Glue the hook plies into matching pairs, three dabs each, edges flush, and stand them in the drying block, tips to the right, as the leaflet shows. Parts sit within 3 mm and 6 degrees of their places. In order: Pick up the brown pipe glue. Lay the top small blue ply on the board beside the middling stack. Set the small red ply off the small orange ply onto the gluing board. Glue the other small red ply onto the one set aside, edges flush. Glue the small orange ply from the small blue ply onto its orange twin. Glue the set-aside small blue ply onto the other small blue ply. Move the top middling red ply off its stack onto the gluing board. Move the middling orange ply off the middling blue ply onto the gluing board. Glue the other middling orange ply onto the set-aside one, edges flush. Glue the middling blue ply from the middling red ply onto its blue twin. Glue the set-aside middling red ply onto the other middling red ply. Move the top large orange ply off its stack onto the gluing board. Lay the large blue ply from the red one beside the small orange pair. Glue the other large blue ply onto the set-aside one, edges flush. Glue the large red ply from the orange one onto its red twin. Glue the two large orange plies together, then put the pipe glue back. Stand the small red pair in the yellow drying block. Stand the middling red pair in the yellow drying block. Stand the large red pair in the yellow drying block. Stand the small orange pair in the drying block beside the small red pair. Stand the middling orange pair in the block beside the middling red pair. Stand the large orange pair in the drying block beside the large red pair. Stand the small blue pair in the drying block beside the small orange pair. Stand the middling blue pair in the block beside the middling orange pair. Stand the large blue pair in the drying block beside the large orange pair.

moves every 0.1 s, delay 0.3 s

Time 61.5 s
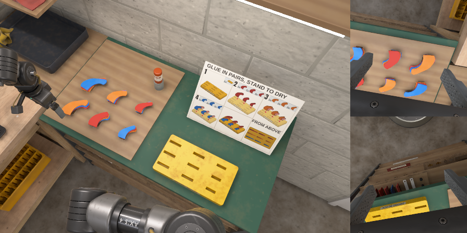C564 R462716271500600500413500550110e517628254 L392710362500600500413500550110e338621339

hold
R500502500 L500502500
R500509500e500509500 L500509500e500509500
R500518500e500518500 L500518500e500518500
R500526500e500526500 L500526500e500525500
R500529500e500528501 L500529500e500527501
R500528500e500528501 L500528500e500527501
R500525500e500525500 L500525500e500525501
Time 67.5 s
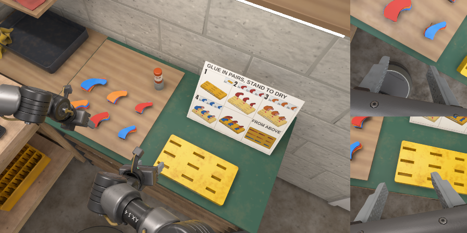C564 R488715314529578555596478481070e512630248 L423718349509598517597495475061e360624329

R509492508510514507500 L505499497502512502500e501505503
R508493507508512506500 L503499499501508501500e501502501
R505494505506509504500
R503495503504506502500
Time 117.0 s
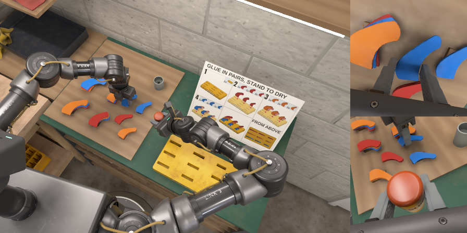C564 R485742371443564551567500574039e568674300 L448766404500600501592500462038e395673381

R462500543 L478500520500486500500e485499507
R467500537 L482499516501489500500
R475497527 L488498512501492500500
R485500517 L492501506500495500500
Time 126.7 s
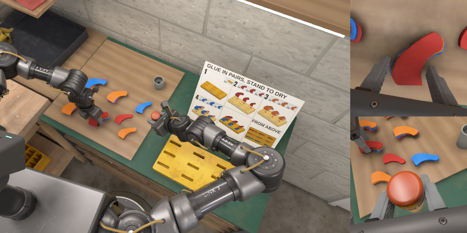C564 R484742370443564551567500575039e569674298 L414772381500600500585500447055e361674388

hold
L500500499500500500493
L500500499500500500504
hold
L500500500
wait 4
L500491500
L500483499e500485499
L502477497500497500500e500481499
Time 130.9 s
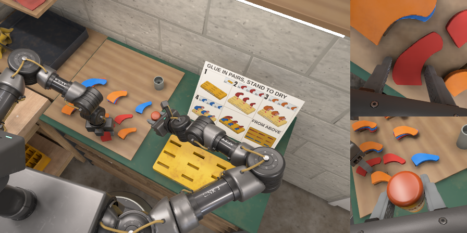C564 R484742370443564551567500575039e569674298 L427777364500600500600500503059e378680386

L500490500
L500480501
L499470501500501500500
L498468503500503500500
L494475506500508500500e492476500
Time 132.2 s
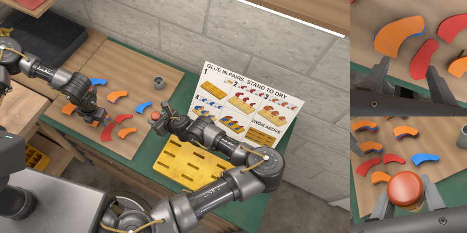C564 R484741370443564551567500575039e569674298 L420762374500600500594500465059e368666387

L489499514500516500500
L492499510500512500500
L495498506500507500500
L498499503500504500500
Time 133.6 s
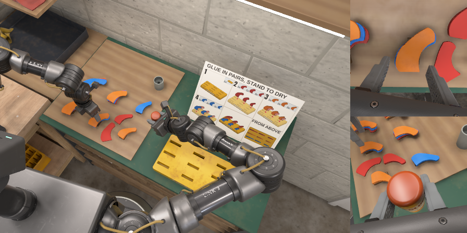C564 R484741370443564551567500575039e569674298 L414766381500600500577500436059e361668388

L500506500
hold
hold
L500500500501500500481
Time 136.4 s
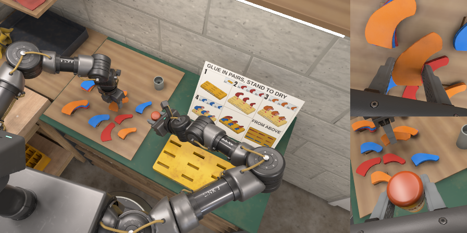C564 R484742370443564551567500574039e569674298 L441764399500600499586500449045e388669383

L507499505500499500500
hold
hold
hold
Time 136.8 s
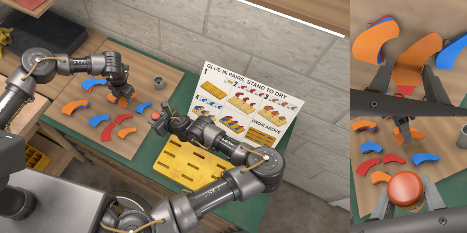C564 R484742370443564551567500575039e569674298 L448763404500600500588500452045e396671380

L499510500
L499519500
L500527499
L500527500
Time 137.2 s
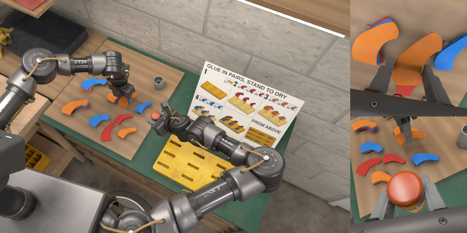C564 R484741370443564551567500575039e569674298 L448764404500600500588500452045e396671380

L500523500
L499515500
L500507500
L500503499501500500514
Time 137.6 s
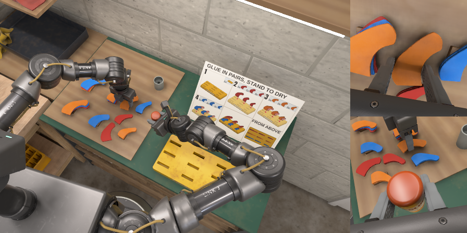C564 R484742370443564551567500575039e569674298 L448775404500600500588500452045e398679380

L500500500
L500500500500500500500
hold
hold
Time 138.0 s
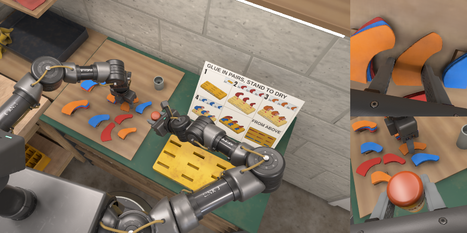C564 R484741370443564551567500575039e569674298 L448777404500600501588500452046e398680380

hold
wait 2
L500491500
L499482500
L498472501
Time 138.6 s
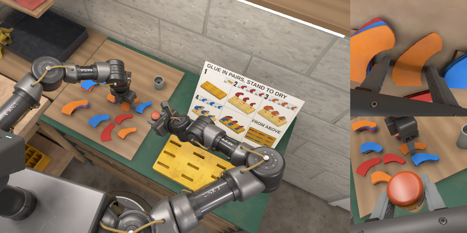C564 R484742370443564551567500575039e569674298 L448777404500600500588500452059e398680380

L496468502500502500500e493473503
L490472506500505500500
L484481510500509500500
L476490515499513500500
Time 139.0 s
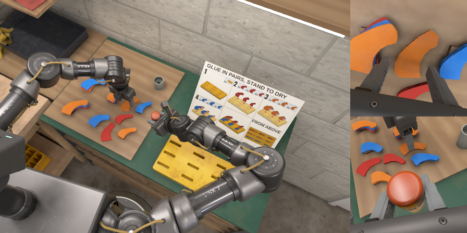C564 R484741370443564551567500575039e569674298 L448767404500600500587500451059e396673381

L473492519500515500500
L473494518500514500500
L478495514500512500500
L485496509500509500500
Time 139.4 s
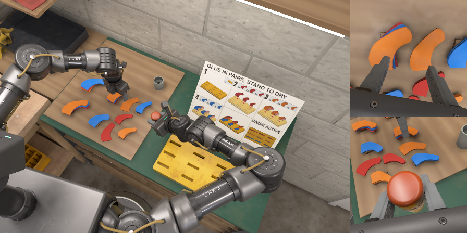C564 R484742370443564551567500575039e569674298 L439762410500600500579500438059e389667383

L490498506500506500500
L495499503
hold
hold
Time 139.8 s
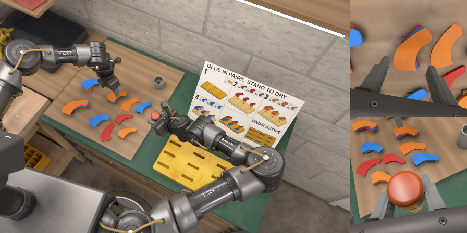C564 R484741370443564551567500575039e569674298 L432760414500600500570500428059e384664384

hold
L500509499
L500518500
L500525500
L500525500
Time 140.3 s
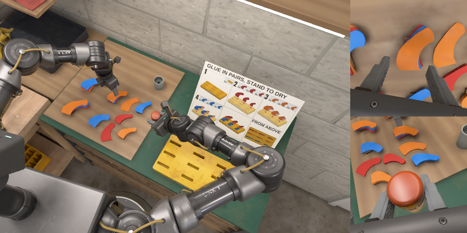C564 R484741370443564551567500575039e569674298 L432761414500600500569500428059e384665384

L500522499
L499514500
L500506500
hold
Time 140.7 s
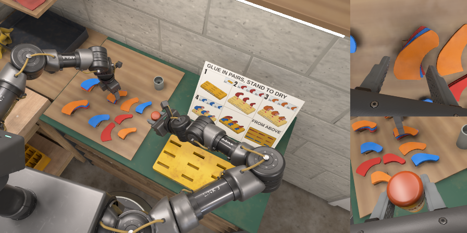C564 R484742370443564551567500575039e569674298 L432771414500600500569500428059e385672384

L500500500
L500500500500500500481
hold
hold
hold
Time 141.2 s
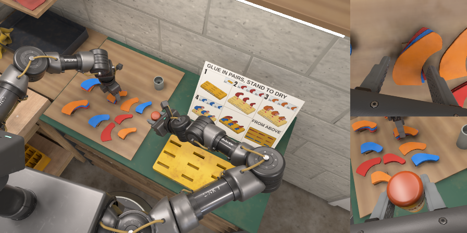C564 R484742370443564551567500575039e569674298 L432772414500600500569500428059e386673384

hold
hold
L499499500500500500493
L500499500500500500504
hold
L500500499
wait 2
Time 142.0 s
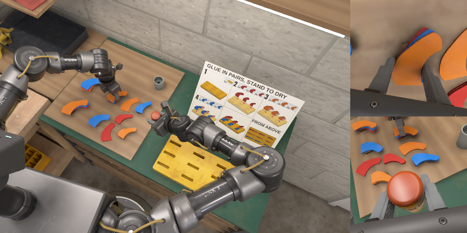C564 R484742370443564551567500575039e569674298 L432772414500600500569500428045e386673384

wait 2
R492500506 L500491500
R484501513 L499482501
R471501524 L497477506500497500500
R461501532 L492480511500493500500
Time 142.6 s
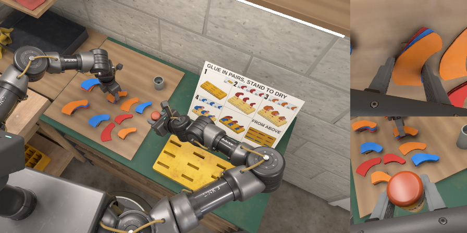C564 R484742370443564551567500574039e569674299 L432772414500600500569500428045e386673384

R454502537e465500552 L488487519500488500500
R453503538 L485495525499485500500
R453502539 L485500526499485500500
R453502538 L487500523500487500500
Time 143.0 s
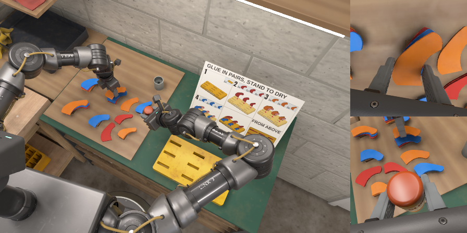C564 R471742380443564551566500575039e558675315 L430764417500600501573500432045e383668385

R457502535 L491499516501490501500
R463502530 L494500510501493501500
R473501522e471500522 L497500505
R483500514
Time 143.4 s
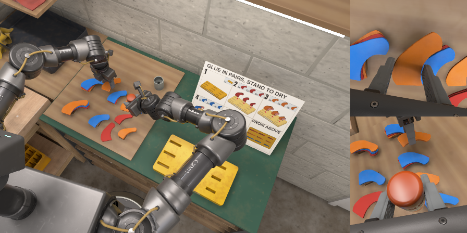C564 R452744395443564551566500575039e541676332 L425764427500600500585499448045e384671385

R492499507
hold
hold
hold
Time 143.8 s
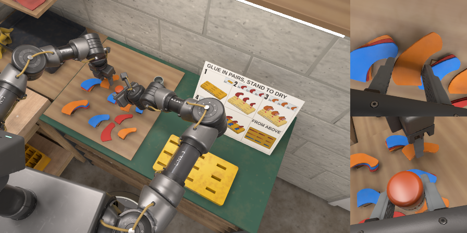C564 R442744403443564551567500575039e533677339 L423764429500600500587500452045e385672384

hold
R499512500
R499524500
R500530499
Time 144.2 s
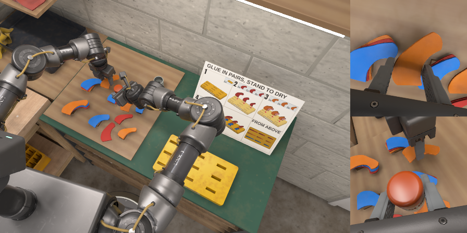C564 R442744404443564551567500575039e533677339 L424764429500600500587500451045e385672384

R501524500
R500514500
hold
R501492501
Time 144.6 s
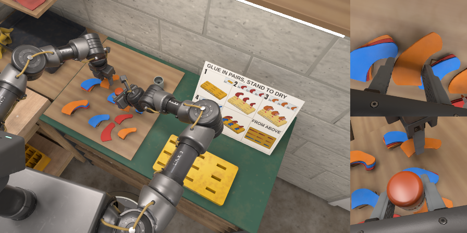C564 R442753404443564551567500575039e532684339 L423764429500600500587500451045e385672384

R503486503
R507488511
R510497517
R509507515
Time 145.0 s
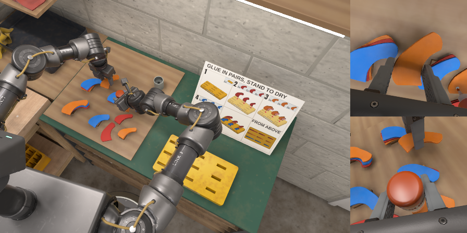C564 R442754404443564551567500575039e532683339 L423764429500600500587500451045e385672384

R505512508
R501510502
R500503500
R502492500
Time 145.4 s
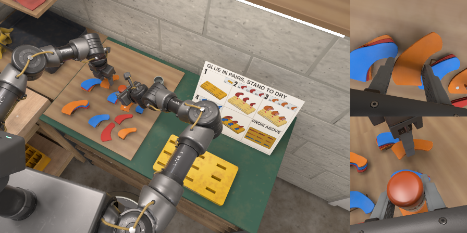C564 R445754409443564551566500575039e531684339 L424764429500600500587500451045e385672384

R505486502
R514487508
R521497511
R519507509
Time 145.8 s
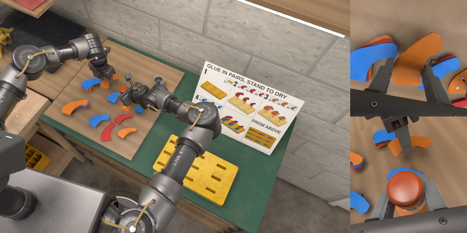C564 R446754410443564551567500575039e532684339 L423764429500600500587500451045e385672384

R510513504e501506499
R503511501e498504501
R500502500
R500493500
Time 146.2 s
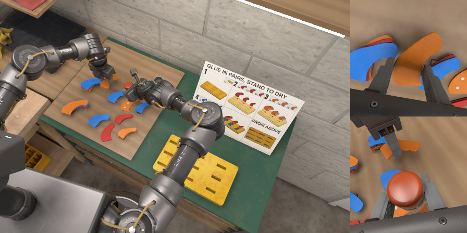C564 R452754413443564551567500575039e533684338 L424764429500600500587500451045e385672384

R500486499
R502477497
R505474494
R506477492
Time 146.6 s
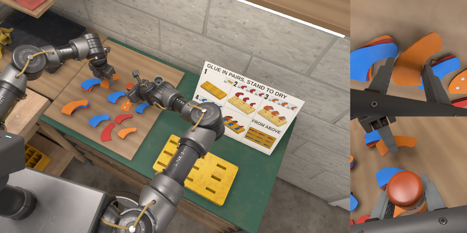C564 R452754414443564551567500575039e533683338 L423764429500600500587500451045e385672384

R505486492
R503493495
hold
hold
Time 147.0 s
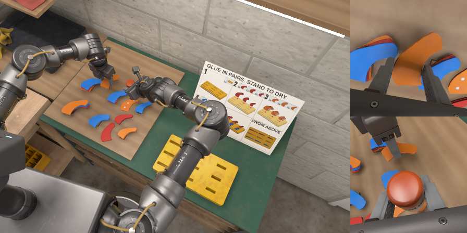C564 R454745411443564551567500574039e537677336 L423764429500600500587500451045e385672384

hold
hold
R503499493500501500500
R507498484500503500500 L501499498
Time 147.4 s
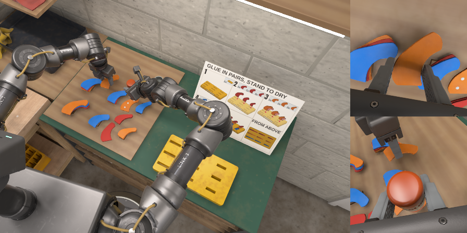C564 R455744411443564551567500575039e538677335 L423764429500600500587500451045e385672384

R513497471500507500500 L506500493
R518496460500509500500 L514501485
R522496452500511500500 L525502473
R523495451500511500500e528494473 L534502464
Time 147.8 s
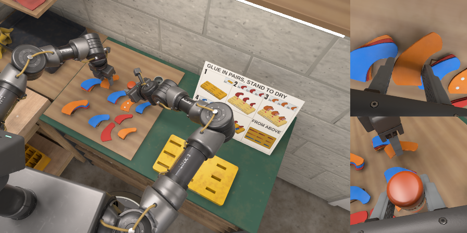C564 R457744405445564554570500571039e542676332 L424764428500600500588500452045e385672384

R521496454500510500500e524493474 L539503458
R518496462500508500500 L539504458
R512498473500506500500 L533508464499500499500
R507499483500504500500 L526512473
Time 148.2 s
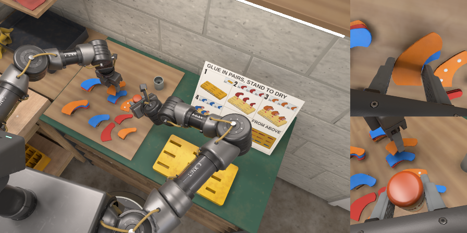C564 R466742387454564561580500560039e553674321 L436765415500600501587501451045e389671383

R503500492 L516519484
R500500498499501500500 L507523492
L502521497
L500514500
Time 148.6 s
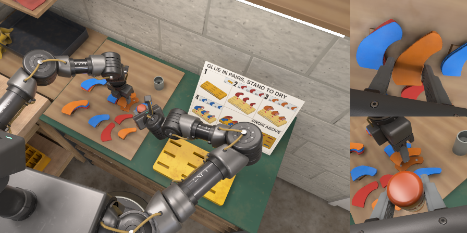C564 R470741378458564564583500555039e558674316 L447769404500600500587500451045e396675381

L500506501
L500502500501500500514
hold
hold
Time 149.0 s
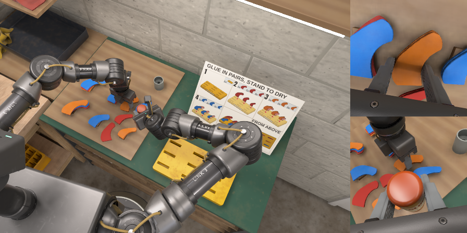C564 R470741379458564564584500555039e557674317 L448775404500600500587500452045e398679380

hold
L499500500
R500499499
hold
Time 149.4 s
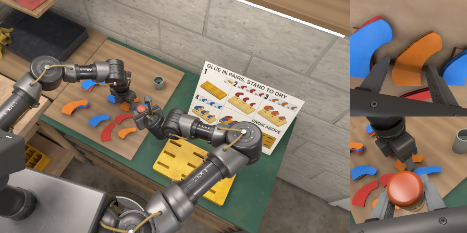C564 R470742379458564564584500555039e557674317 L448776404500600500587500451059e398680380

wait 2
L500491500
L499481500
L497471502
L493469504500502500500
L483475510499506500500e485476505
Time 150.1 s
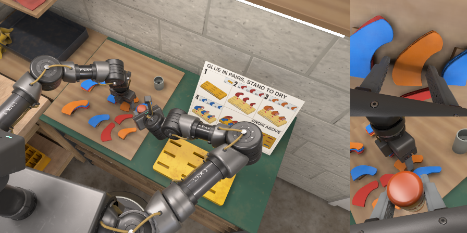C564 R470741379458564564584500555039e557674317 L448774404500600500587500452059e397677380

L474484517499509500500e479481507
L469491520500510500500
L471495519500509500500
L478497515500507500500
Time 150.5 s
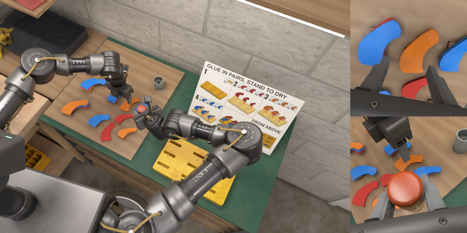C564 R470741378458564564584500555039e557674317 L444763406500600500585500447059e391669382

L486498510500505500500
L493498504
hold
hold
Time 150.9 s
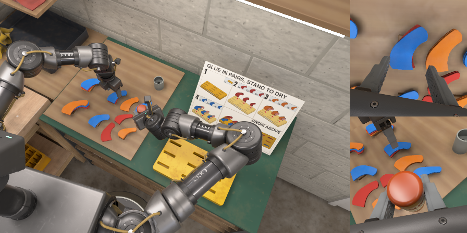C564 R470741379458564564584500555039e557674317 L433761413501600500578500438059e384666384

hold
L500509500
L500518501
L500526501500500501500
L500526501
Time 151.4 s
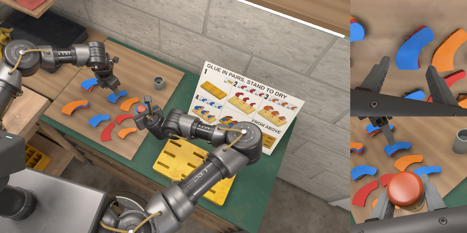C564 R470741379458564564584500555039e557674317 L432761414501600500577500437059e383667385

L500521499
L499514499
hold
L500502500
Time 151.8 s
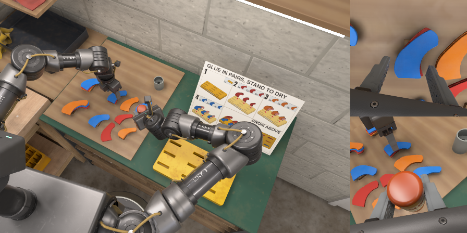C564 R470741379458564564584500555039e557674317 L432771414499600500578500437059e386674384

hold
L500500500500500500481
hold
hold
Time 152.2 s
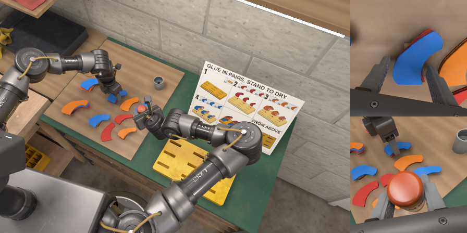C564 R470741379458564564584500555039e557674317 L432773414500600500577500437059e386675384

hold
hold
L500500500500500500493
L500500500500500500504
hold
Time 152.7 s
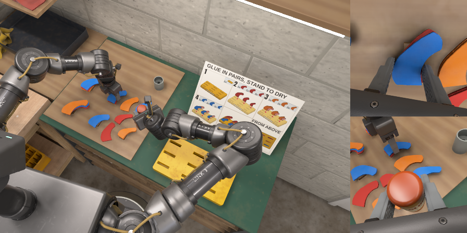C564 R470741379458564564584500555039e557674317 L432773414500600500577500437045e386675384

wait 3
R491500501 L500491500
R480500502 L499483500
R464500503 L493476500500501499500
R452500504 L484476499
R444500505e450492544 L469483499500503500500
R441500505e443490544 L457492499500504500500
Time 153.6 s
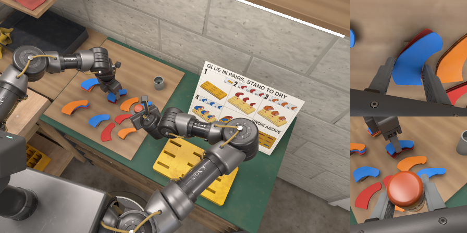C564 R463742379458564564584500555039e552674323 L432768414500600500577500436045e384671385

R440500505e438490541 L448498499499505500500
R440500505e435492537 L445499499499505500500
R442500504e436494530 L449500498499505500500
R443500504e436494524 L457500498500504500500
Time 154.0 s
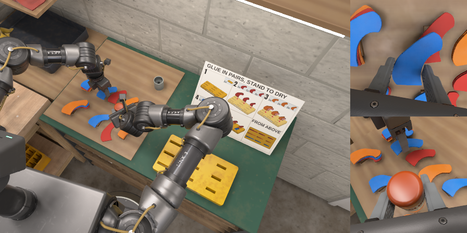C564 R441742381458564564584500555039e530671340 L416763413500600500574500433045e368665387

R448499504 L470499498500503500500
R455499503 L480499499500502501500
R467499502 L490500499
R479500501
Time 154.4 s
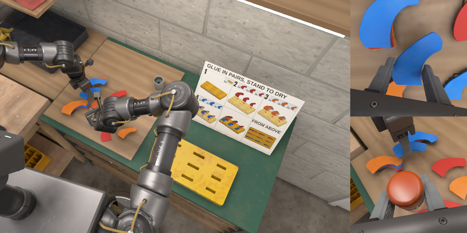C564 R418742383458564564584500555039e505669350 L399763413501600500570499429045e352663387

R490500501
hold
hold
hold
